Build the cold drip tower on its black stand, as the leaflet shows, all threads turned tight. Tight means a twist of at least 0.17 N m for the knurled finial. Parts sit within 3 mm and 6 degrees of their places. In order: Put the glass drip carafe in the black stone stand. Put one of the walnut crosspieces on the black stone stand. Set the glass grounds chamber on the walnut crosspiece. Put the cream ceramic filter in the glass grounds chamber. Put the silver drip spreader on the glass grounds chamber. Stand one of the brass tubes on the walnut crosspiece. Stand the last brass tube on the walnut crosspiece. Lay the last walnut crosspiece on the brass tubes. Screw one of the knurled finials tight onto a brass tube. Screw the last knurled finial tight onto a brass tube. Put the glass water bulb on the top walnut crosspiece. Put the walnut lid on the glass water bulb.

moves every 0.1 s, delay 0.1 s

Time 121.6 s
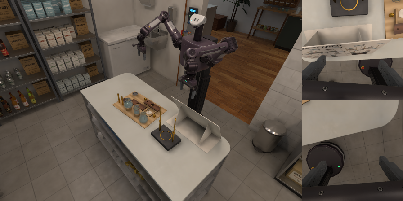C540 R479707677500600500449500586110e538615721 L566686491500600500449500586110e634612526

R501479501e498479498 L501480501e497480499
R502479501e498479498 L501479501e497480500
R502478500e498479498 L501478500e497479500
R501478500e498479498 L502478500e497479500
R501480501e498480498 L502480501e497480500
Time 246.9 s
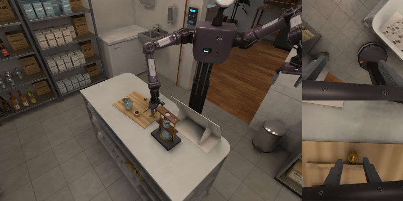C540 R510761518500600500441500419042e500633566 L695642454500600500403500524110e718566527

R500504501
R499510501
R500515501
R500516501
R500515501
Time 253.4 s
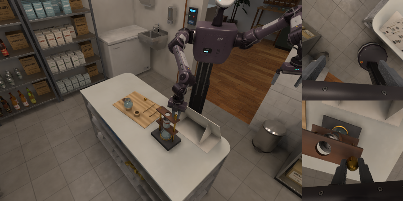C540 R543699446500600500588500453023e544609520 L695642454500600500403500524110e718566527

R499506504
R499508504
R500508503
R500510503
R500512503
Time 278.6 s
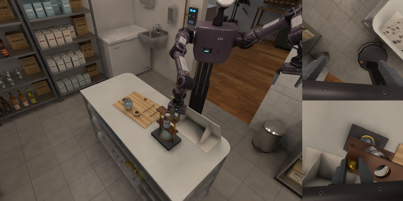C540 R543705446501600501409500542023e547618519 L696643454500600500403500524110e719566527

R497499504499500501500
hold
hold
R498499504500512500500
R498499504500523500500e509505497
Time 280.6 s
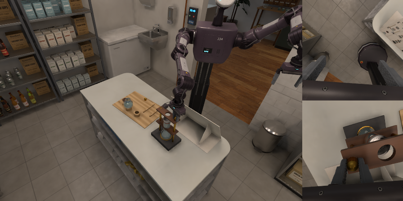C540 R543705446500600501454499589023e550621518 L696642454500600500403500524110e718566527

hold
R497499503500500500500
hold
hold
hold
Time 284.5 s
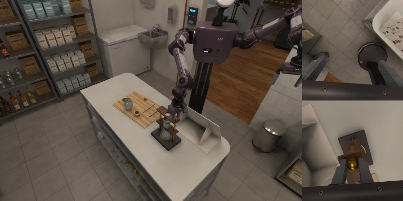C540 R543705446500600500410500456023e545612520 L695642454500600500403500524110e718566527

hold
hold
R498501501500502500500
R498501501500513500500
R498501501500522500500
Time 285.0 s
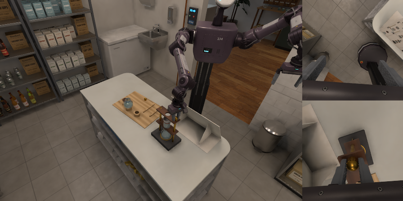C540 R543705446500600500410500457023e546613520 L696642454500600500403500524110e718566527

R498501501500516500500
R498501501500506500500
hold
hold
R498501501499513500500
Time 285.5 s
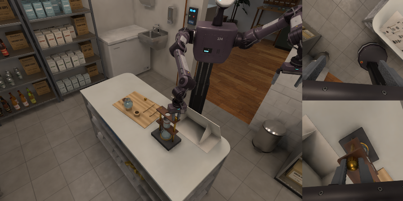C540 R543705446500600501403501477023e547615519 L696642454500600500403500524110e718566527

R498501501499523500500
R498501501500517500500
hold
hold
hold
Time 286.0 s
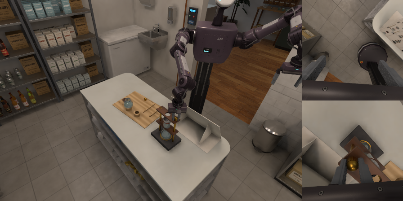C540 R543705446501600501400501499023e548617519 L696642454500600500403500524110e718566527

R498501501499519500500
R498501501499534500500
R498501501499524501500
R498501501499509501500
hold
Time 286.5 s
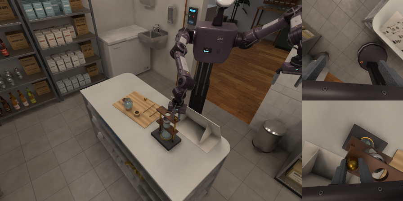C540 R543705446501600501404500529023e548619519 L696642454500600500403500524110e718566527

hold
R498501502499518500500e503505499
R498501502499534500500e503506499
R498501502499525500500
hold
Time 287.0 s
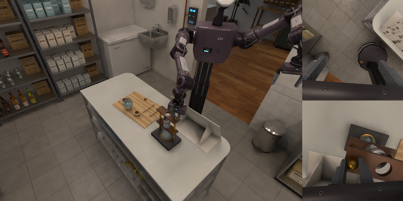C540 R543705446501600501417500555023e548619519 L696642454500600500403500524110e718566527

hold
R498501502499519501500e506506498
R498501502500534501500e510506498
R498501502500525500500e509504498
Re507504499
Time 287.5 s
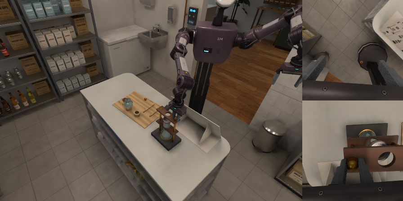C540 R543705446501600501439500579023e549620519 L696642454500600500403500524110e718567527

hold
hold
R499500503
hold
hold
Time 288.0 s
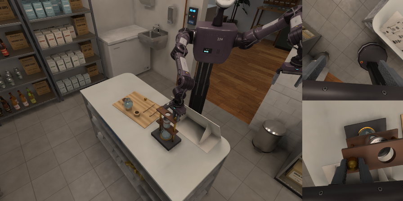C540 R543705446501600501445500584023e549620519 L696642454500600500403500524110e718567527

hold
R500499503
hold
hold
hold
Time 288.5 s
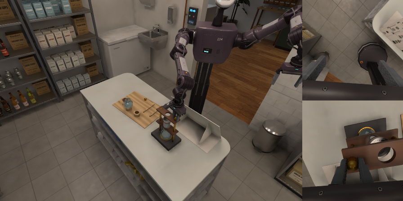C540 R543705446501600501445500584023e548620519 L695642454500600500403500524110e718567527

R500499503500500500510
hold
hold
hold
hold
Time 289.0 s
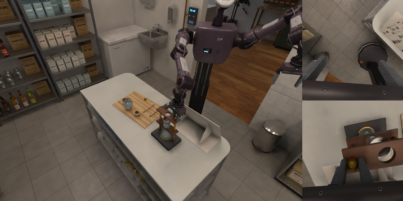C540 R543705446501600501445500584023e549620518 L695642454500600500403500524110e718567527

hold
R500499506
R499499506499487500500
R498501505499466500500
R498501505500453500500
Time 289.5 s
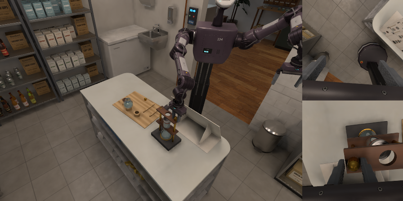C540 R543705446500600500433500574033e547620519 L696642454500600500403500524110e718567527

R499500504500449500500
R500500504500449500500
R500500504500450500500e501490499
R500500504500450500500e503493499
R499500505500449500500e504500500
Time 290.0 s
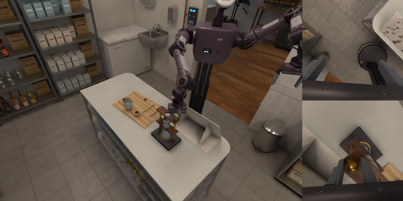C540 R543705446500600500400500496033e546614520 L695642454500600500403500524110e718567527

R499500504500463499500e505504498
R499500504500484500500e505504498
Re506506498
R500500503500500500479
hold
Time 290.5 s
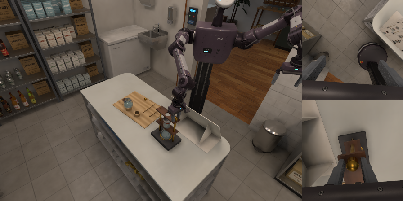C540 R543705446500600500417500445033e545613520 L695642454500600500403500524110e718567527

hold
hold
hold
hold
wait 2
R500500504500519500500
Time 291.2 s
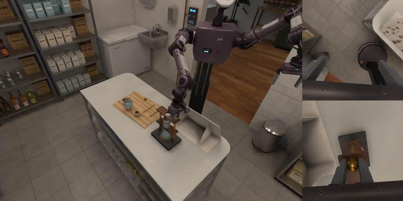C540 R543705446500600500416500445023e545614520 L695642454500600500403500524110e718567527

R500500504500534500500
R500500504500524500500
hold
hold
R500500504500519500500
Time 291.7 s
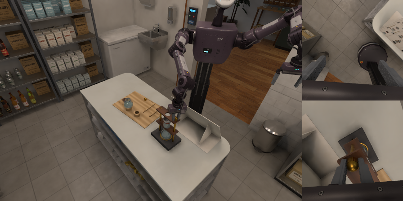C540 R543705446500600500403500475023e546616520 L695642454500600500403500524110e718567527

R501500504500534500500
R501500505499524500500
R501500505499509500500
hold
hold
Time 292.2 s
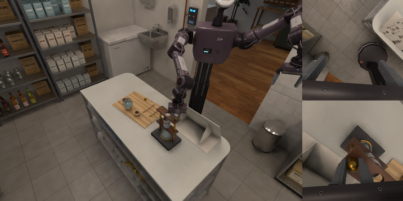C540 R543705446500600500400500509023e544618520 L695642454500600500403500524110e718567527

R501500505500518500500
R501500505500533500500e509507497
R501500505500524500500e508504497
R501500505500509500500e507503497
Re507504497
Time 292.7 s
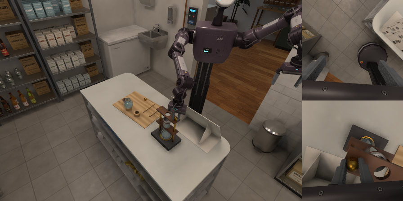C540 R543705446500600500408500539023e545618520 L695642454500600500403500524110e719566527

hold
hold
R501500505500519500500e506503498
R501500505500534500500e506504498
R501500505500525500500e506505498
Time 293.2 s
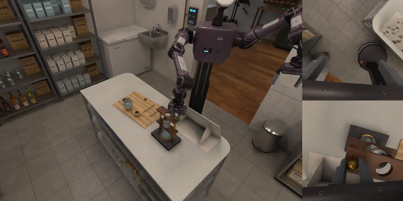C540 R543705446500600500418500557023e545618520 L695642454500600500403500524110e719566527

Re507505497
hold
hold
R500500505500519499500
R500500505500534499500
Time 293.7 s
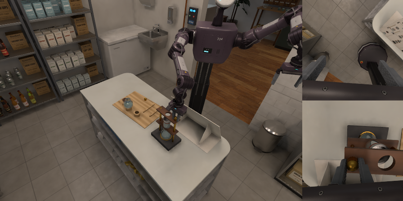C540 R543705446500600500429500571023e545619520 L695642454500600500403500524110e719566527

R500500505500525500500
R499500504
R499500504500502500500
hold
R498500504500501500511
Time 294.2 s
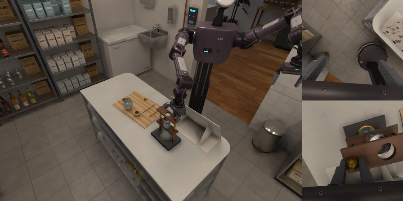C540 R544705446500600500453500588024e546621519 L696642454500600500403500524110e719566527

hold
hold
hold
hold
R500500504
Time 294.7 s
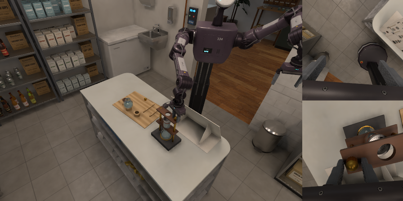C540 R543705446500600500453500588035e546621519 L695642454500600500403500524110e718566527

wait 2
R500493504
R500484505500499500500
R499471505500497500500
R499462508500494500506e492476503
R496459514499490500500e481465510
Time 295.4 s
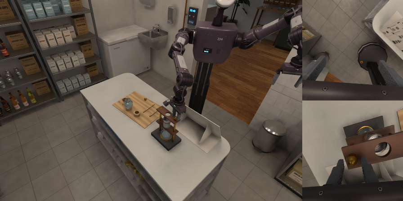C540 R543699446500600500451500587035e545617520 L695642454500600500403500524110e718566527

R492462523500488500500e476462516
R487469532500486500500e471466522
R483479539501485499500e468472528
R480488545501484499500e464484532
R479495548500483500500e463492536
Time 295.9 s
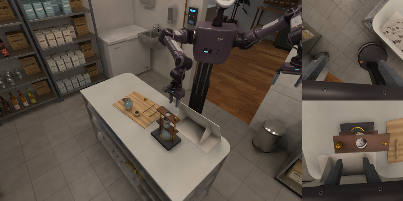C540 R538680459500600500432500573041e527597532 L696642454500600500403500524110e718567527

R478503549500483500500e466497537
R477509549501483500500
R478515547501482500500
R478520544500482500500
R479525542500483500500
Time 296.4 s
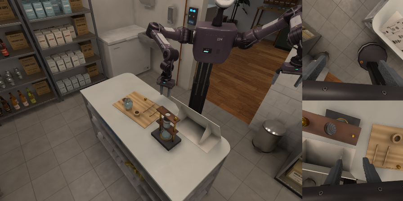C540 R527682483500600500413500550041e507596555 L695642454500600500403500524110e718567527

R479529540501483500500
R480532538501483500500
R481533537500483500500
R482534536500483500500
R483534536500483500500e492522529
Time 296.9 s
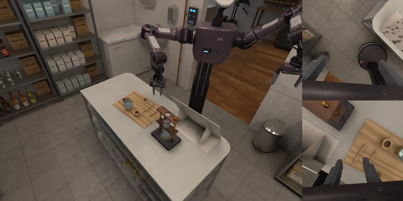C540 R514700507500600500401500515041e497605574 L695642454500600500403500524110e718567527

R484534538500483500500e493528532
R484532539500483500500e496524533
R484530541500483500500e498516533
R485528542500482501500
R486527543500482501500
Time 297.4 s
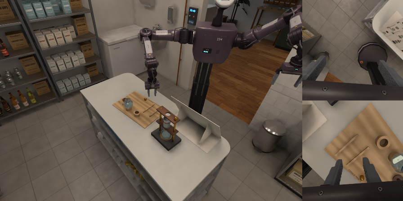C540 R505717525501600500401501485041e494618594 L695642454500600500403500524110e718567527

R487525544500483500500
R487524545500483500500e506504531
R487525546500483500500e506500528
R488525545499483500500e506497522
R488526544499482500500
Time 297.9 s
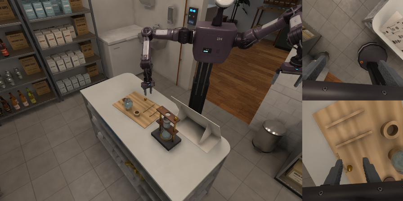C540 R497732549501600501412501453041e497621613 L695642454500600500403500524110e718566527

R489529541500482500500
R490533538500483501500e497496495
R492536530500484501500e493498483
R496535521500486500500
R499527512500490500500
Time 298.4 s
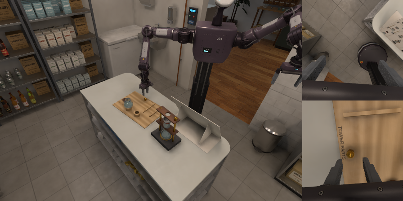C540 R489752573500600500435500424041e497619614 L695642455500600500403500524110e718566526

R500517505499495500500
R501508501
hold
hold
hold
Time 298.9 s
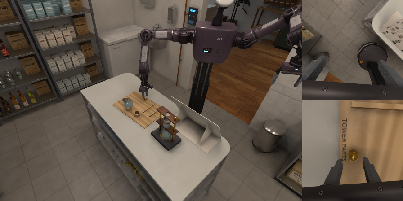C540 R489761576501600500442500418041e496622607 L695642454500600500403500524110e718566526

hold
hold
R501499500
R502499499
R503499499
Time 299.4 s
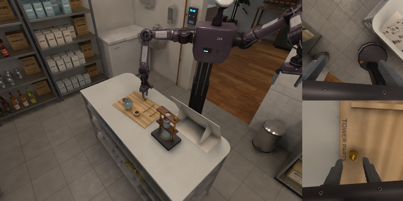C540 R489761576501600500442500418041e496622607 L695642454500600500403500524110e718566526

R502499499
R501499500
hold
hold
R501503501
R501508501500500501500
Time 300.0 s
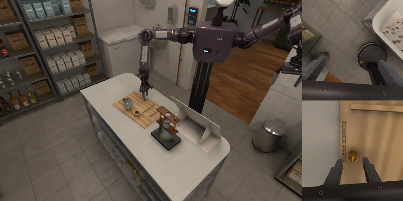C540 R489761575501600500442500418041e496622607 L695642454500600500403500524110e718566526

R500512501
R500516502
R501516502e500512487
R501513501
R501507502
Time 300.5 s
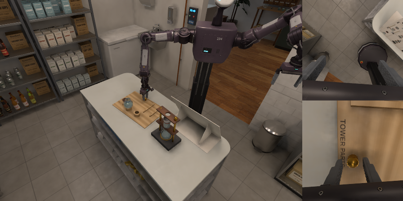C540 R489768575500600500442500418041e495627600 L695642454500600500403500524110e718566526

hold
R501499501
R501499500500500500470
hold
hold
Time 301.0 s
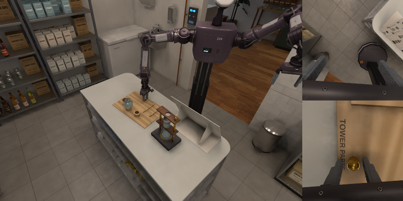C540 R489770576500600500442500418041e495628598 L695642454500600500403500524110e718566526

hold
hold
hold
hold
hold
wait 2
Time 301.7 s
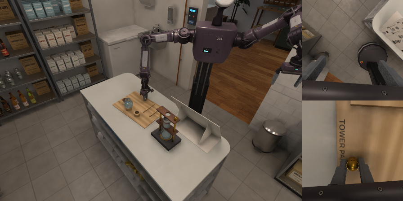C540 R489770576500600500442500418024e495628598 L695642454500600500403500524110e718566526

hold
hold
R500499502
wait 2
R501493501
R501484500500499500500
R501472497500495500500
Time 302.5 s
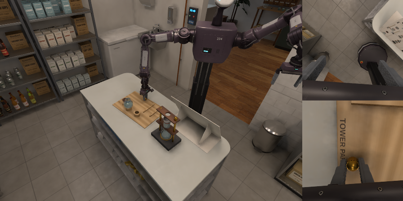C540 R489770576500600500442500418024e495627599 L695642454500600500403500524110e718566526

R501463492500490500500
R501460482500486500500
R501461472500484500500
R500464464501483500500
R500467459501483500500
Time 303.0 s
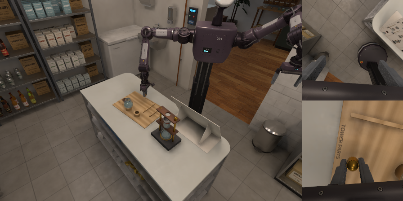C540 R489750568500600500460500408024e497619611 L695642455500600500403500524110e718566526

R501470457500483500500
R502471457500483500500
R503471457500483500500
R503470457500483500500
R504467459500483500500
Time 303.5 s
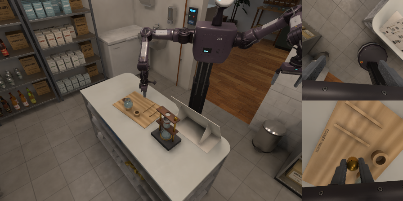C540 R490733544500600500492500400024e495620605 L695642454500600500403500524110e718566526

R505465461500483501500
R506462464500483501500
R507460467500483500500
R509458470500483500500
R511458473500483500500e499493476
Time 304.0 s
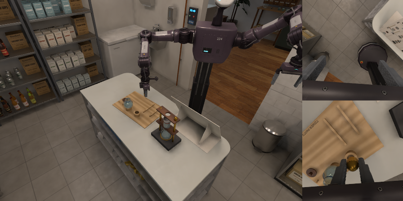C540 R492713522500600500526500403024e494621593 L695642454500600500403500524110e718566527

R511463477500485500500e501487476 Le498501497
R510468480500488500500e502480477 Le498501496
R511470481500489500500e503476478
R514467477500486500500e506471473
R519466471500484500500e510468466
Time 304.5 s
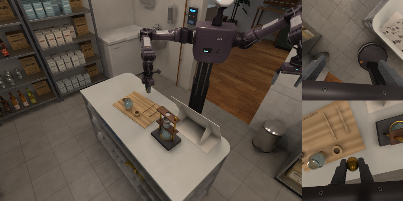C540 R498694509500600500551500414024e495613582 L695642454500600500403500524110e718567527

R524471464500483500500e515467460
R527480461500483500500e520471455
R528492459500483501500e522482454
R528504459499483500500e523494454
R525516464499484500500
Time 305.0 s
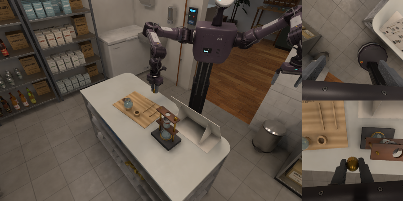C540 R511681489499600500576501435024e503597561 L695642454500600500403500524110e718567527

R519524472499485500500
R513529482499487500500
R507530491499489500500
R502522497499494500500
R500513501
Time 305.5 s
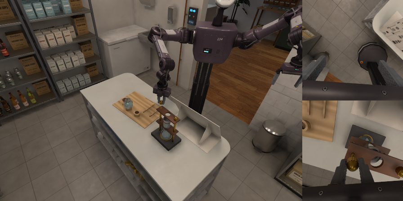C540 R520695474499600500591501458024e512601545 L695642454500600500403500524110e719567527

R500506502500500500500
R500502502
hold
hold
hold
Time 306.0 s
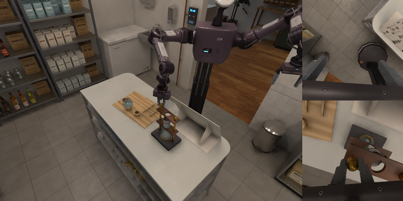C540 R520699474499600500591500459024e512603544 L695642454500600500403500524110e719567527

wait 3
R499499503
hold
R500499502
hold
hold
R500502501
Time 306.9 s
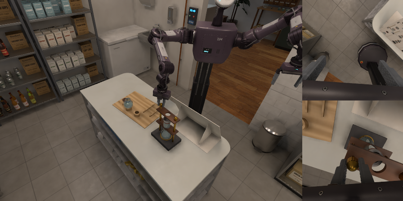C540 R520699474499600500591500459024e512603545 L695642454500600500403500524110e719567527

R500505501
R500508502
R500508502
R500507502
R500506502
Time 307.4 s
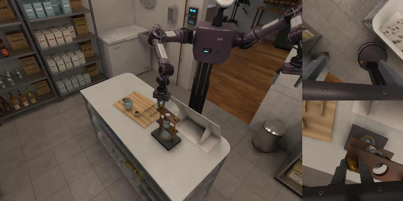C540 R520703474499600500591501459024e512605544 L695642454500600500403500524110e719567527

hold
hold
hold
R501501503500522499500
R501501503500544499500
R501501502500551499500
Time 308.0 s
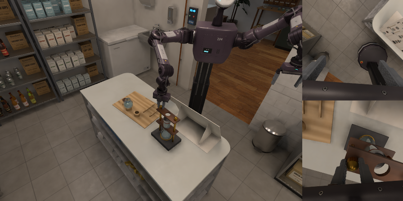C540 R520704474499600499589500455024e511607544 L695642454500600500403500524110e719567527

R500501502500551499500
R500501502500552500500
R500501502499552500500e502503497
R500501502499552500500
R500501502500552499500e503502496
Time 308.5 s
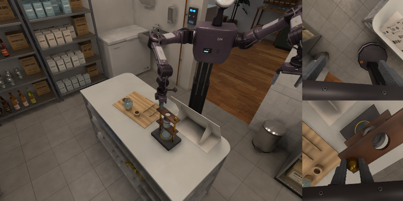C540 R520704474499600500513500401024e510611545 L695642454500600500403500524110e719567527

R500501502499552499500e503501496
R500501502499552500500e503501496
R500501502500551500500e503501496
R500501502500551500500
R500501502500552500500e503502496
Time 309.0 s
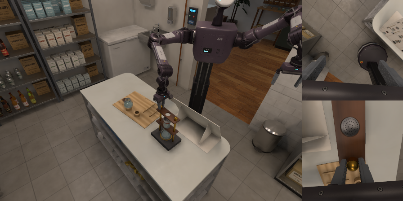C540 R520704474499600499418499442024e510611544 L695642454500600500403500524110e719567527

R500501502499552499500e504499495
R500501502499552500500e504499495
R500501502500552500500
R500501502500551499500
R500501502499548499510e500508499
